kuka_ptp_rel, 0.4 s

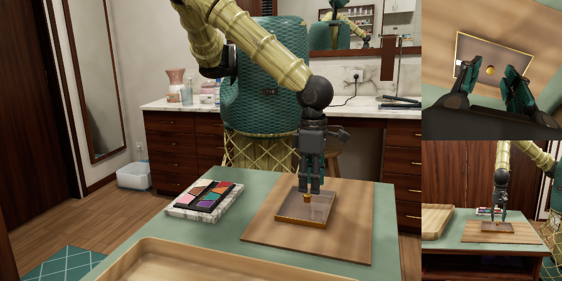R joints 122 9 43 98 -55 -51 -5, 729 80 84, -1 -1 -100, 92 -38 0, 49. Torso joints 605. Base. Camera 1571 -105 464, -95 -8 -29, -6 100 -7

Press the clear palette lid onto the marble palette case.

PTP_REL {A1 -0.41, A2 -0.49, A3 0.01, A4 -0.60, A5 0.12, A6 -0.18, A7 -0.04}
